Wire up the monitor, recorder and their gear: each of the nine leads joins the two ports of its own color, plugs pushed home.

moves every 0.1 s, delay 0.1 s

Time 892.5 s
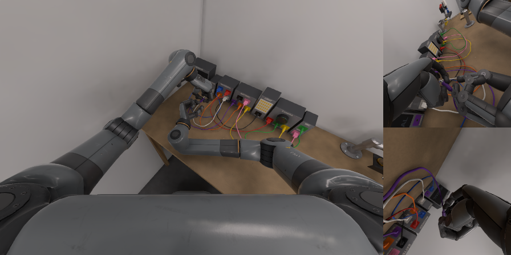C557 R507620358579502562438501579013t520527624i525564624m506549619r488533568e568602288 L515621364505600496401506513000t509463606i524448608m506455563r486457556e441591300 E500558

R504499503
hold
hold
hold
hold
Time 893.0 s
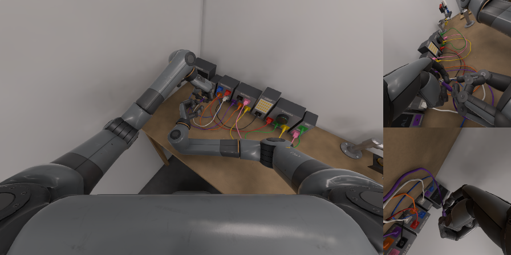C557 R507620359579502562438501579014t520527624i525564624m506549619r488533568e569602288 L515621364505600496401506513000t509463606i524448608m506455563r486457556e441591300 E500558

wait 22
Lt510491496
hold
hold
hold
hold
hold
hold
hold
hold
hold
hold
hold
hold
hold
hold
hold
hold
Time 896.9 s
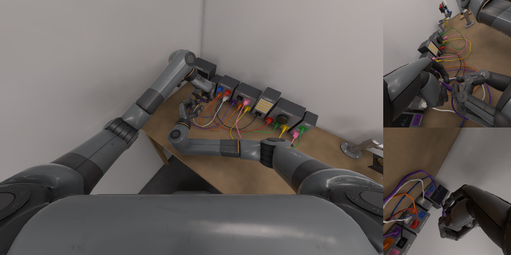C557 R507620359579502562438501579014t520527624i525564624m506549619r488533568e568602288 L515621364505600496401506513000t509463606i524448608m506455563r486457556e441591300 E500558

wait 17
R502497499501499500500
R501496495501497500500
R499496492500494500500
R498495491500492500500
R497495491501492500500e513494502
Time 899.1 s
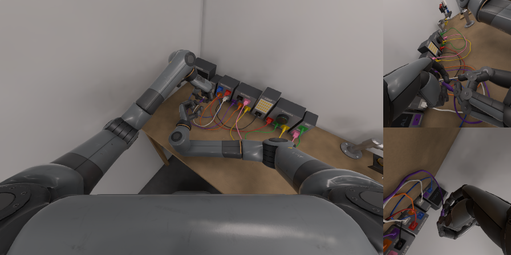C557 R506619356575503566434500575014t520527624i525566624m506549619r488533568e571602288 L515622364505600496401506513000t510463606i524447608m506455563r486457556e441591300 E500558

R495498490501492500500
R496499494500495500500
hold
hold
R501499501 L500500501497500503500e501490507
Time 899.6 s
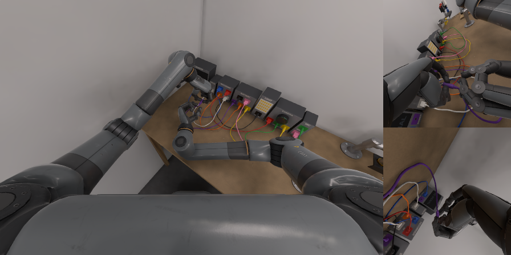C557 R504617353568502574426500568015t520527624i525568625m506549619r488533568e576600288 L515622363505600496401505512000t514465607i524447609m506455563r486457556e441592300 E500558

R501498502499502501500 L501500501493500507500e503480513
R502498504498502501500 L501499502492499509500
R502498506498502501500 L501500502491499509500e511478514
R503498508499502501500 L502500501491500508500e511476514
R503499509499502501500 L501499501492500508500
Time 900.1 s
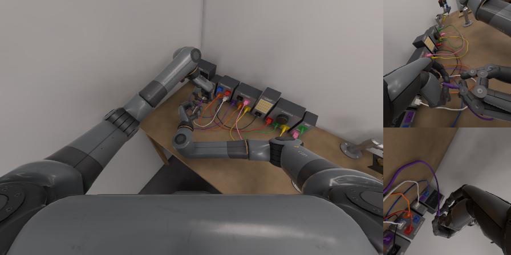C557 R505617355570504572428501570015t520527624i525568625m506549619r488533568e575600288 L515623363493598484401495512000t514465607i524447609m506455563r486457556e444583306 E500558

R503500508499502501500 L501499501492500508500
R503500506499502501500 L501500501492499508500t504490495
R502499504499501501500 L500500500495499505500
hold
hold
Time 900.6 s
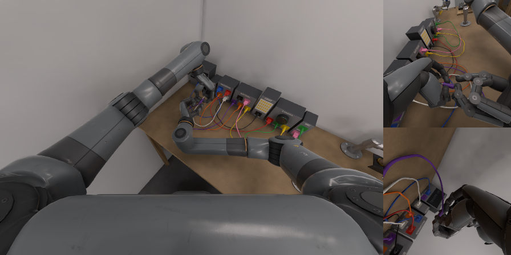C557 R507617359572507569431501572015t520527624i525568625m506549619r488533568e574599289 L514623363480593470402483513000t513465607i524447609m506455563r486457556e453573310 E500558

R499500499
hold
L501500500
hold
hold
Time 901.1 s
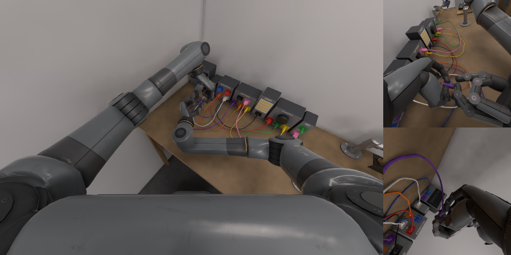C557 R507616359572507569431501572015t520527624i525568625m506549619r488533568e574599289 L514623363480593470402483513000t513465607i524447609m506455563r486457556e453573310 E500558

hold
hold
Lt503490495
R502502502
R504505503
R505505503
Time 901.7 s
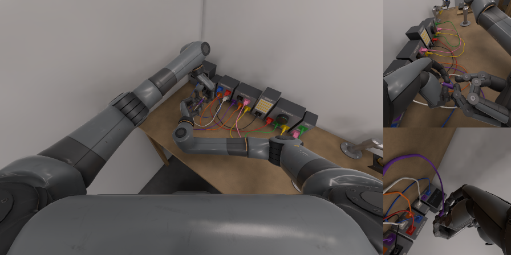C557 R507617359572507569431501572015t520527624i525568625m506549619r488533568e575599289 L515623363480593470402483513000t513465607i524447609m506455563r486457556e453573310 E500558

R505504502
R504503501
R503501499
hold
hold
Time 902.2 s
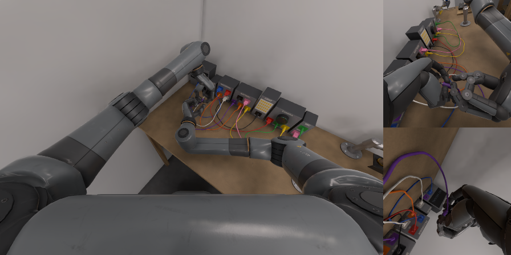C557 R509619360572507569431501572015t520527624i525568625m506549619r488533568e576599288 L514623363480593470402483513000t512465607i524447609m506455563r486457556e453573310 E500558

hold
Rt500502500i500498500
Rt501513500i499486497
Ri499484495 Lt503491496
Ri499485494
R500500500i499485493
Rt500505498i499485493
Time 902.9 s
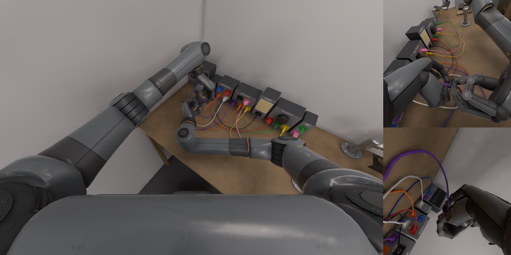C557 R509619360572507569431501572000t521537624i525557622m506548619r488533568e576599288 L515623363480593470402483513000t513465607i524447609m506455563r486457556e453573310 E500558

Rt500508497m500502501
Rt499510496i499486493m500504502
Rt500513496i499486493m500505503
Rt500515495m500506503
Rt501517494m500507504
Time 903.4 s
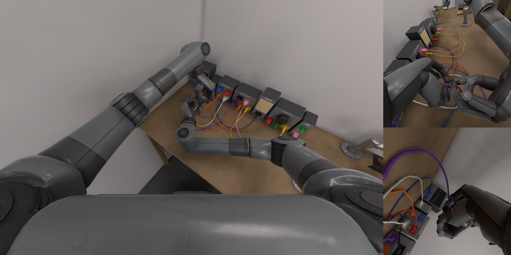C557 R509619360572507569431501572000t520538624i524556622m506548619r488533568e576599288 L515623363480593470402483513000t513465607i524447609m506455563r486457556e453573310 E500558

Lt501491495i499509494
Lt501493497i499507496
L500499500t501498499i500502499
R500499499 Lt501501500i500499500
L500498500t501502500
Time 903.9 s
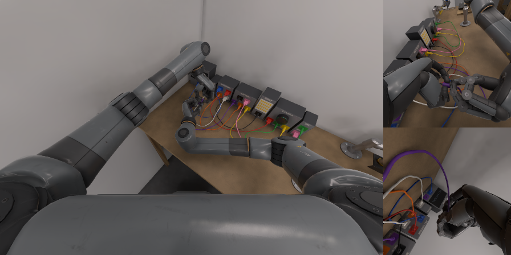C557 R509619360572507569431501572000t520540623i524557622m506550620r488533568e576599288 L515623363480593470402483513000t511465607i524447609m506455563r486457556e453573310 E500558

R500498500 L500498500t501502500i500498500
Lt500503500i500498500
R500498500 L500498500t501505500i501492500m500500502r500501502
L500491502t502510501i501487500m500501505r500501505e499492503
L499483505t504510500i501486500m500500506r500501505e498484506
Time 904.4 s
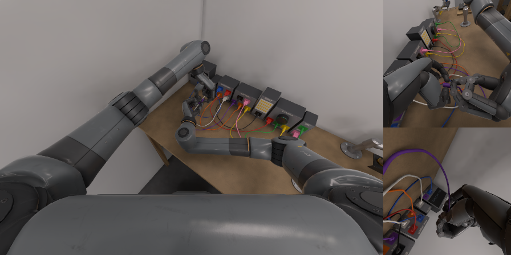C557 R509618360572507569431501572000t519540623i524557622m506550620r488533568e576599288 L515621363480593470402483513005t512470607i525441609m506455564r486457557e453573310 E500558

L489472512t504507500m500500506r500501505e497478508
L477464516m500500506r500501505e495479507
L467464511502495499500r500501504e472498502
L462469502505489499500m500501503r500501503
R499502505499500499500 L464476489506484499500r500501502
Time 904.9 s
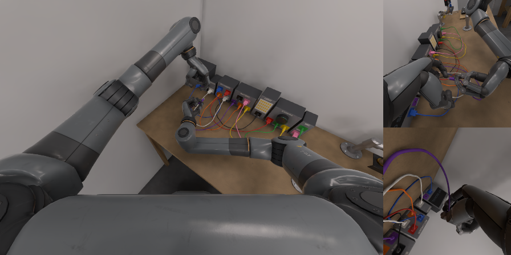C557 R509618360572507569431501572000t519540623i524557622m506550620r488533568e576599288 L503605369482594471402484507019t517478607i526429609m506456573r487459565e447566313 E500558

R498504511497499499500 L473482477507480498500m500500501
R500508521495498499500 L478486471508478498500
R501515536492496498500e497490511 L478489467509477498500
R500519549489494496500 L477493465509476498500
R499522556487493496500 L476497464509475498500
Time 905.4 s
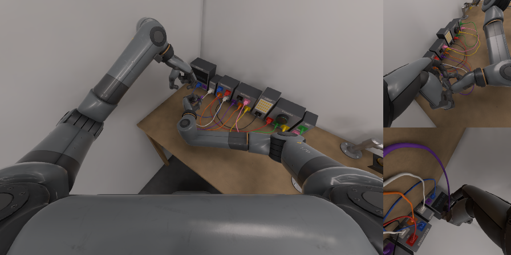C557 R509623373569512571428510568000t519540623i524557622m506550620r488533568e575597291 L489596357496598482407490466019t517478607i526429609m506456575r487460567e417581301 E500558

R499523555487493497500 L476499463509475497500
R502522550489494497500 L476501462509476497500
R506521542491495498500 L479503465508479498500e476518454
R510520533 L483503472506483499500
R510516524497498500500 L489503481504488499500
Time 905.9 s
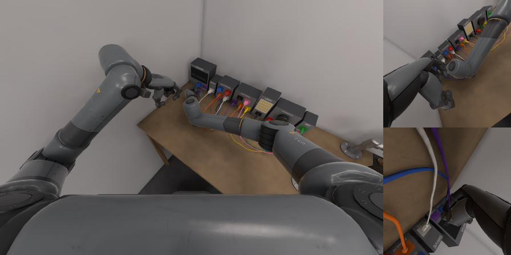C557 R511636400563522574423527558000t519540623i524557622m506550620r488533568e567592299 L476596338505600499431503428019t517478607i526429609m506456575r487460567e397593276 E500558

R507510513 L495502491502493499500
R504505505 L498501497501497500500
R501502501 L500500499
hold
hold
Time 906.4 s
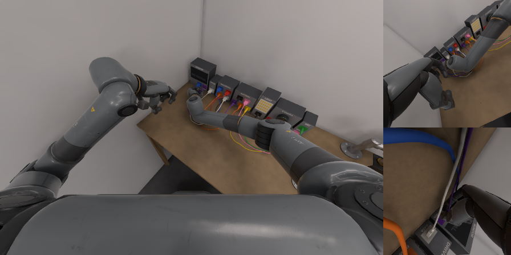C557 R513640405562524574422528556000t519540623i524557622m506550620r488533568e564591299 L474596334506600503438506422019t517478607i526429609m506456575r487460567e394595267 E500558

hold
R501499501501500499500
R501499502503500498500
R501498503505500497500
R502498503506500497500
R502499503504500497500
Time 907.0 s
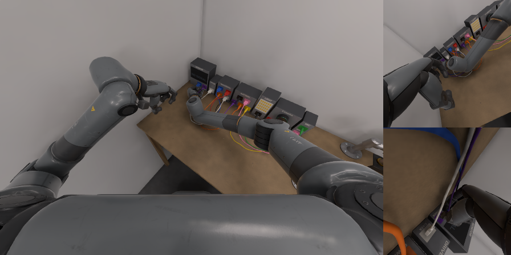C557 R514639406563517576423528558000t519540623i524557622m506550620r488533568e563591300 L474596334506600503438506422019t517478607i526429609m506456575r487460567e394595267 E500558

R502500503
R502499503
R503500503
R503500503
R503500503
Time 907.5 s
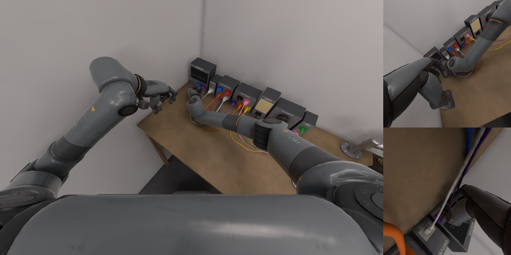C557 R515639407563514576424528558000t519540623i524557622m506550620r488533568e562591300 L474596335506600503438506422019t517478607i526429609m506456575r487460567e394595267 E500558

R503500503
hold
hold
hold
R502502502
R502502503
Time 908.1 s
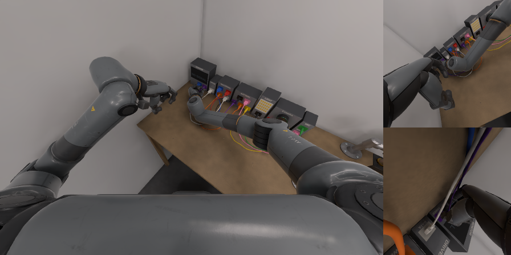C557 R515639408563514576424528558000t519540623i524557622m506550620r488533568e562591300 L474596335506600503438506422019t517478607i526429609m506456575r487460567e394595268 E500558

R503502503
R503502504
R504502505
R505501505
R506501506t502501500m500498499e500496503
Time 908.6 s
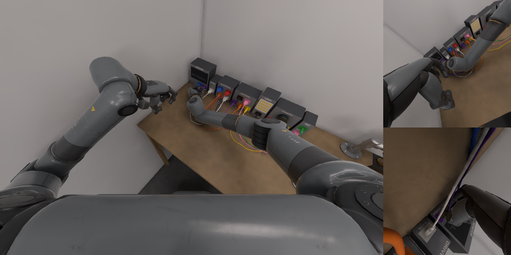C557 R515639409563514576424528558000t519540623i524557622m506550620r488533568e561591300 L474596335506600503438506422019t517478607i526429609m506456575r487460567e394595268 E500558

R506501506m500497499
R506501506t503502499m500496499
Rt502508498m500500501
Rt501513496m500505504
Rt500518494m500510506
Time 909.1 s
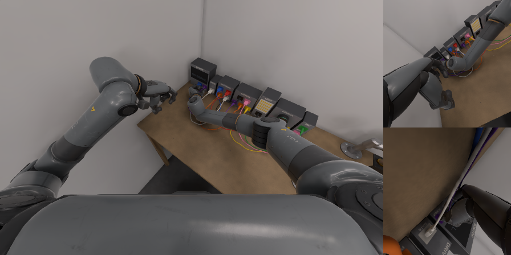C557 R516640409563514576423528558000t522534625i524551619m506544617r488533568e561590301 L474596335506600503438506422019t517478607i526429609m506456575r487460567e394595267 E500558

R506500503
R507500505
R507501506t498505499m500503501
R508501507t497507498m500503501
R508501508t496511497
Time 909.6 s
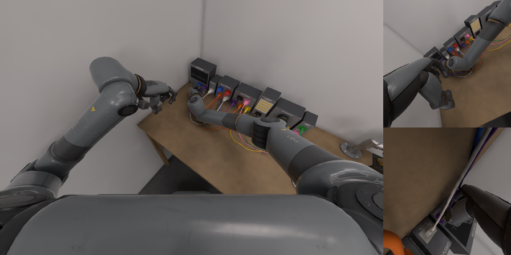C557 R516640410563514576423528558000t521536624i524552620m506548619r488533568e561590301 L474596335506600503438506422019t517478607i526429609m506456575r487460567e394595268 E500558

R509500508t496515495m500505503
R510500508t496520493m500507505
Rt497523491m500508506
hold
hold
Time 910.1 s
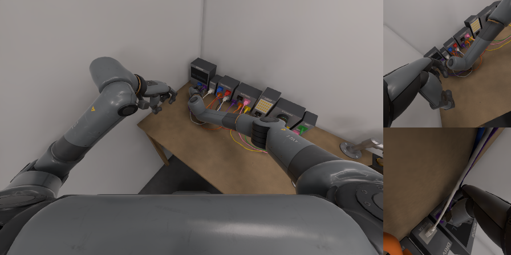C557 R516640411563515576423528558000t520536624i524552619m506549619r488533568e561590302 L474596335506600503438506422019t517478607i526429609m506456575r487460567e395596268 E500558

hold
hold
hold
R510502509
R511503510
R512503511
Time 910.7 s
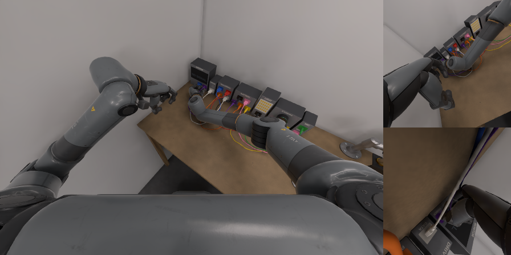C557 R516640411563514577423528558000t519537624i524553620m506550620r488533568e560590302 L474596335506600503438506422019t517478607i526429609m506456575r487460567e395596268 E500558

R513503511t501504499
R513503511t503506498
R514503512t503509498
R515503512t503515496
Rt502520494m500505503
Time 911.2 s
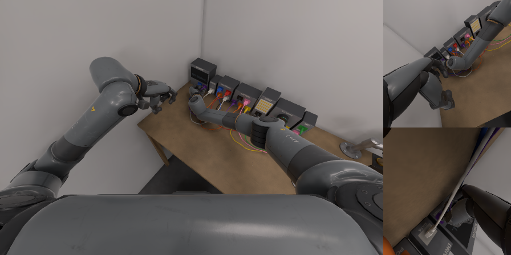C557 R517640412562514577423528557000t521534625i524551619m506549620r488533568e560590302 L474596335506600503438507422019t517478607i526429609m506456575r487460567e395596268 E500558

Rt501524491
R516502512
hold
Rt497505499
R516503512t495507497m500503502
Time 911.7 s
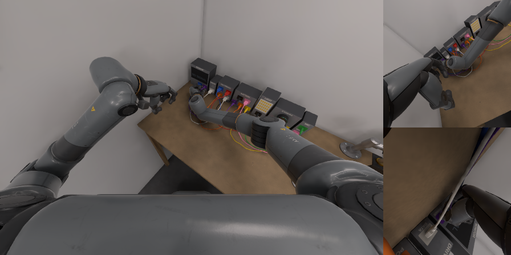C557 R517640412562515577422528557000t522537624i524551619m506549620r488533568e561590302 L474596335506600503438507422019t517478607i526429609m506456575r487460567e395596269 E500558

R515504512t494511496
R517504512t493516494
R518504513t494521492
R518505513t495525489
hold
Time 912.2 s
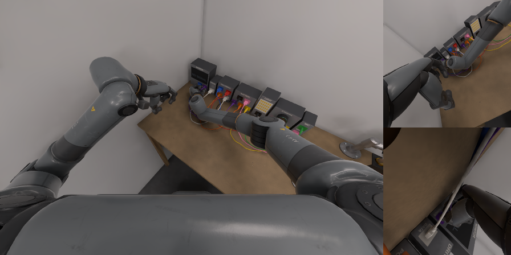C557 R517640413561515578422527556000t520535624i524550619m506548619r488533568e560590303 L474596335506600504438507422019t517478607i526429609m506456575r487460567e395596269 E500558

hold
hold
R515504510
R513503507
R510503505
R508502502
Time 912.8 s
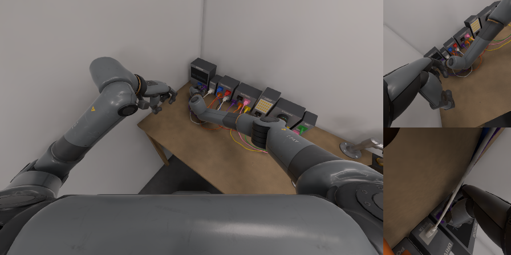C557 R517640412562514577422527557000t520536623i524552619m506550620r488533568e561590302 L474596335506600503438506422019t517478607i526429609m506456575r487460567e395596268 E500558

R508502502
hold
hold
R506502501500502500500
R504502499
R501502497
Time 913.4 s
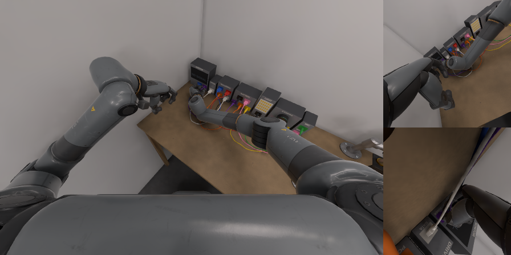C557 R517640411563514577423527558000t519538623i524554620m506552621r488533568e561590301 L474596335506600503438506422019t517478607i526429609m506456575r487460567e395595268 E500558

R500502496
R499502497
hold
hold
R499503498t512485500i501509500m500490493
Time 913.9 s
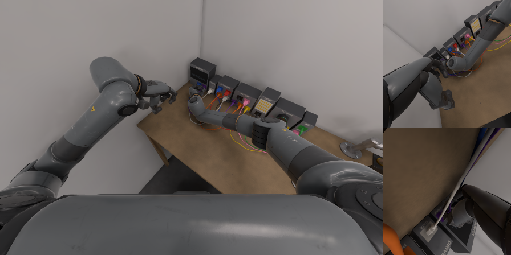C557 R516639410563514576424528559000t514539622i524556621m506554622r488533568e561590300 L474596334506600503438506422019t517478607i526429609m506456575r487460567e394595267 E500558

Rt513484500i501507500m500486491
Rt513484499i501507500m500486491
R499501498t505490500i501507501m500489491
Rt496500501i500502502m500498497
R501500499t493504501i499496501m500505503
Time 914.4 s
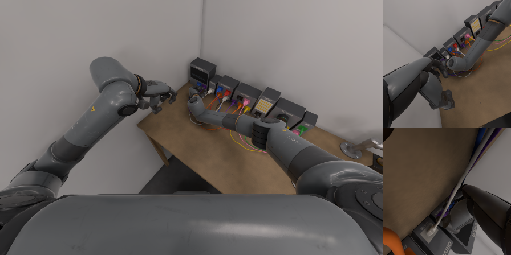C557 R516640409564515576424528558013t528522622i525565621m506538611r488533568e561591300 L474596335506600503438506422019t517478607i526429609m506456575r487460567e394595267 E500558

Rt493505501i499493500m500509506
Rt497503501i500495501m500507505
Rm500504503
Rm500504503
R500501500i500499501m500505504
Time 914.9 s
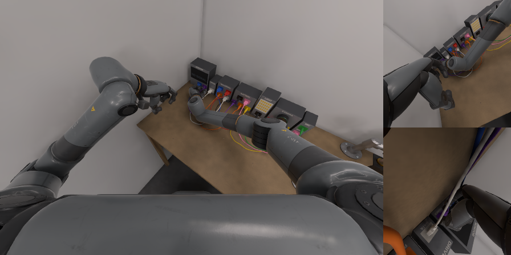C557 R516640409564515576424528559009t520527624i525560624m506546617r488533568e561591300 L474596335506600503438506422019t517478607i526429609m506456575r487460567e394595268 E500558

Ri500498501m500505504
hold
R499500499i500499501m500501501 L500499500
R496499494499500501500i500501500m500498498 L500496500
R492495488497500503500m500496495 L500491500
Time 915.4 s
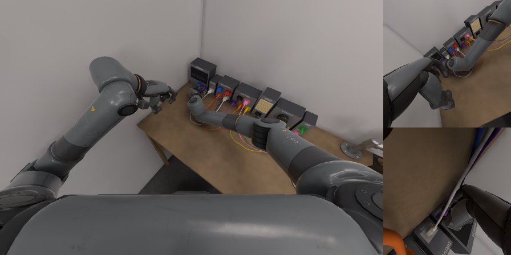C557 R516640409564515576424528558011t520527624i525560626m506550620r488533568e561591300 L474596334506600503438506422019t517478607i526429609m506456575r487460567e394595267 E500558

R488488483496500504500i501503499m500495495 L500485500
R485479480495500504500i500501499m500498498e512496501 L500478499
R481467477496500503500m500501501e512492503 L500470499
R479460474498501502500i500498500e510493503 L500466499
R474466467m500501502 L500467500
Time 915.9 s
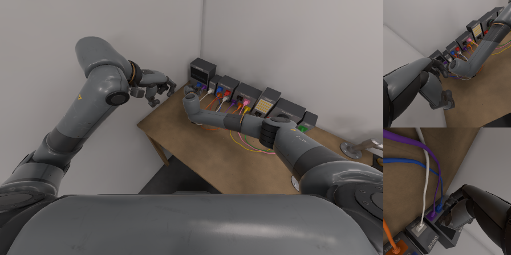C557 R508629398562525574422527556010t520527624i525561624m506546616r488533568e567589300 L474584334506600503438506422019t517478607i526429609m506456575r487460567e395592273 E500558

R471475463 L500471500
R474487466 L500478500
R478495472 L500485499
R487499484500500500500 L500491500
R495500494 L500496501
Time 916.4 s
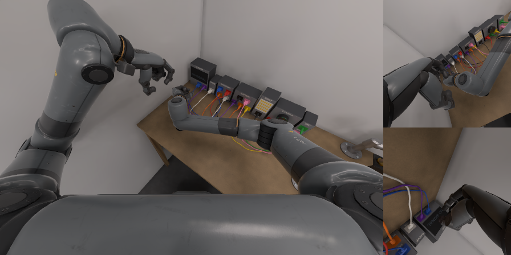C557 R494620381562526574422527556010t520527624i525560625m506547618r488533568e565591300 L474572334506600503438506422019t517478607i526429609m506456575r487460567e397586283 E500558

R499500498
hold
R500500500
hold
R501501502
R506504507
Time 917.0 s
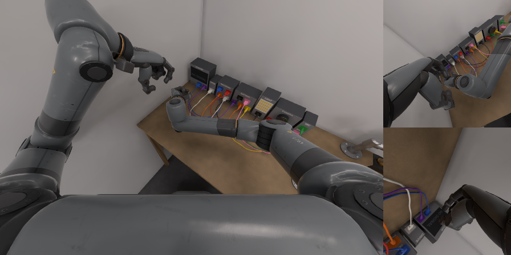C557 R494620380562526574422527556010t520527624i525560625m506547618r488533568e565591299 L474571335506600503438506422019t517478607i526429609m506456575r487460567e397586283 E500558

R512509515501499501500
R522517526502499502500
R528522534502498502500e511496500
R531525537503498502500e509495501
R528525535502498502500
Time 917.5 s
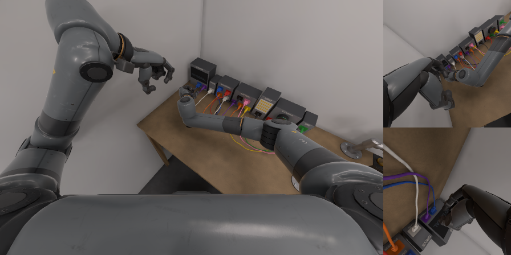C557 R504628393560525576420524556010t520527624i525560625m506547618r488533568e568591299 L474571335506600503438506422019t517478607i526429609m506456575r487460567e397586283 E500558

R522523528
R515518519
R508510510
R503504504
hold
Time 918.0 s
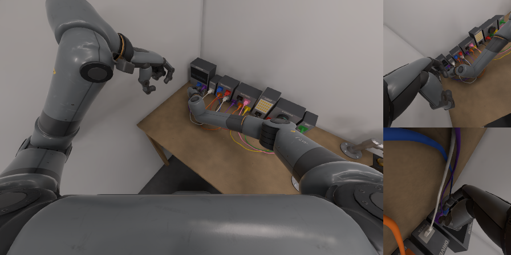C557 R513638404559525577419522555010t520527624i525560625m506547618r488533568e567590299 L474572335506600503438506422019t517478607i526429609m506456575r487460567e397586283 E500558

hold
R503503504501500500500
R506505507
R506504508500500500500
R506503508
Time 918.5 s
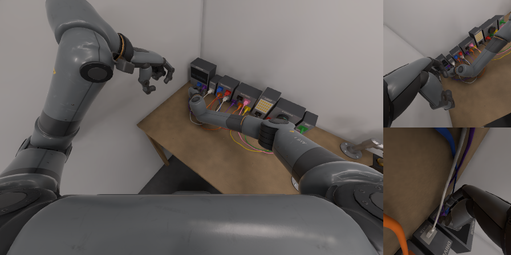C557 R514639406559524577419522555010t520527624i525560625m506547618r488533568e567591299 L474571335506600503438506422019t517478607i526429609m506456575r487460567e397586283 E500558

R505502507
R505501506
hold
Rm500502500
hold
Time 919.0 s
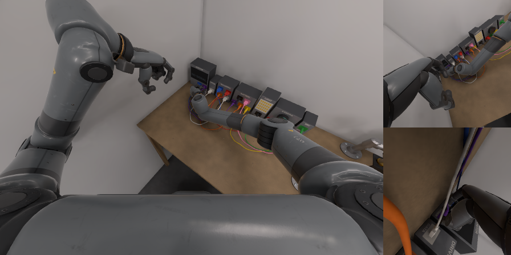C557 R517640409559525577419522555010t520527624i525560625m506546617r488533568e566590300 L474571335506600503438506422019t517478607i526429609m506456575r487460567e397586283 E500558

Rm500503500
Rt500508500m500502501
Rt500513500i499488496m500502502
Rt500511499i499485494m500500502
Rt500507499i499486494m500499502
Rt500504499m500499502
Rt500507498
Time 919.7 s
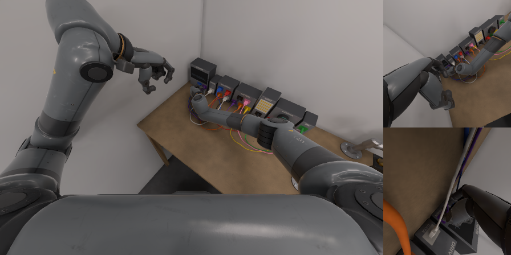C557 R517640409559525577419522555000t520537624i524556623m506546618r488533568e566590300 L474572334506600503438506422019t517478607i526429609m506456575r487460567e397586283 E500558

Rt500510497m500502501
Rt500513496m500504501
Rt500515495m500505500
Rt500517495m500506500
R500500500t501517494m500505500
